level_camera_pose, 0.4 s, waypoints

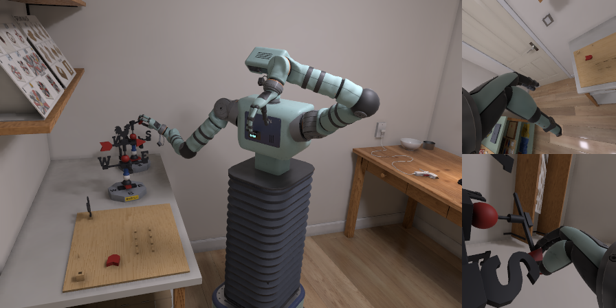R -499 551 2004, -93 -3 37, -18 -83 -52, 23, tips 12 23 104, 18 56 105, 3 60 105. L 99 306 1115, 0 100 0, 63 0 78, 81, tips 13 10 103, 18 -89 104, 3 -90 105. Base. Camera 807, 1 34 94, 100 -4 0
R375638751407497537482417448023t500500500i500500500m500500500 L525577529500600500563500578081t500500500i500500500m500500500 B500500500

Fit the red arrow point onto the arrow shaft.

R375638751407497537482417448008t502511497i499494498m501493498
